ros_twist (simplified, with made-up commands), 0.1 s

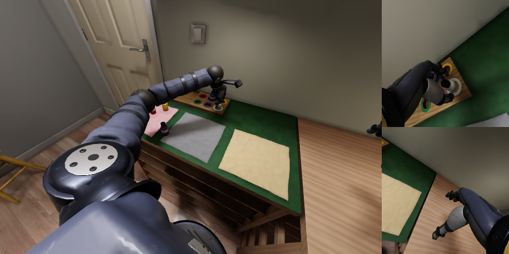R 520 -150 257, 0 0 -100, 100 10 0, 96, tips 15 -12 123, 21 106 124, 4 106 125, -13 107 122, -28 104 102. L 671 345 69, 0 0 -100, -97 -23 0, 48, tips 14 -15 124, 24 -79 126, 6 -78 125, -10 -40 66, -22 -39 60. Base. Camera 110 54 489, 52 47 -72, 67 -74 0

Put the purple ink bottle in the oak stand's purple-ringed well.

right_twist: {linear: {x: 0.000, y: 0.000, z: 0.000}, angular: {x: 0.00, y: 0.00, z: 0.00}}
right_gripper: {position: 0.096}
right_thumb: {thumb_x: 0.000, thumb_y: 0.000, thumb_z: 0.000}
right_index: {index_x: 0.000, index_y: 0.000, index_z: 0.000}
right_middle: {middle_x: 0.000, middle_y: 0.000, middle_z: 0.000}
right_ring: {ring_x: 0.000, ring_y: 0.000, ring_z: 0.000}
right_little: {little_x: 0.000, little_y: 0.000, little_z: 0.000}
left_twist: {linear: {x: -0.072, y: -0.037, z: 0.133}, angular: {x: 0.00, y: -0.01, z: -0.41}}
left_gripper: {position: 0.048}
left_thumb: {thumb_x: 0.000, thumb_y: 0.000, thumb_z: 0.000}
left_index: {index_x: 0.000, index_y: 0.000, index_z: 0.000}
left_middle: {middle_x: 0.000, middle_y: 0.000, middle_z: 0.000}
left_ring: {ring_x: 0.000, ring_y: 0.000, ring_z: 0.000}
left_little: {little_x: 0.000, little_y: 0.000, little_z: 0.000}
cmd_vel: {linear: {x: 0.000, y: 0.000}, angular: {z: 0.00}}
